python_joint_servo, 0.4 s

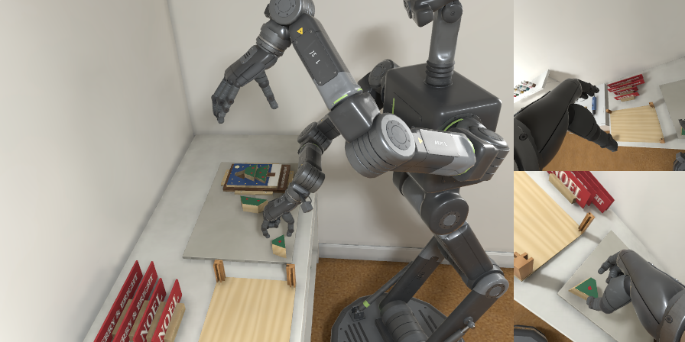R joints 40 23 -67 110 10 -96 77, 427 -61 91, 0 0 -100, 98 -19 0, 33, tips 15 13 124, 15 80 125, 6 44 74, -10 41 66, -22 39 59. L joints 114 19 -57 74 68 -112 46, 502 110 620, 0 0 -100, -100 0 0, 96, tips 15 12 123, 21 -106 124, 4 -106 125, -13 -107 122, -28 -104 102. Torso joints 387. Base. Camera 616 958 1040, -12 -82 -56, -98 20 -9
right.servo_j([0.704, 0.407, -1.177, 1.915, 0.173, -1.667, 1.349])
right.gripper.move(0.033)
right.move_thumb(0.015, 0.013, 0.124)
right.move_index(0.015, 0.080, 0.125)
right.move_middle(0.006, 0.044, 0.074)
right.move_ring(-0.010, 0.041, 0.066)
right.move_little(-0.022, 0.039, 0.059)
left.servo_j([1.981, 0.339, -0.996, 1.289, 1.191, -1.962, 0.809])
left.gripper.move(0.096)
left.move_thumb(0.015, 0.012, 0.123)
left.move_index(0.021, -0.106, 0.124)
left.move_middle(0.004, -0.106, 0.125)
left.move_ring(-0.013, -0.107, 0.122)
left.move_little(-0.028, -0.104, 0.102)
torso.move(0.387)
base.move(0.000, 0.000, 0.000)

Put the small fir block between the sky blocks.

right.servo_j([0.671, 0.414, -1.191, 1.869, 0.140, -1.601, 1.357])
right.gripper.move(0.034)
right.move_middle(0.007, 0.044, 0.074)
right.move_ring(-0.010, 0.040, 0.065)
right.move_little(-0.021, 0.039, 0.059)
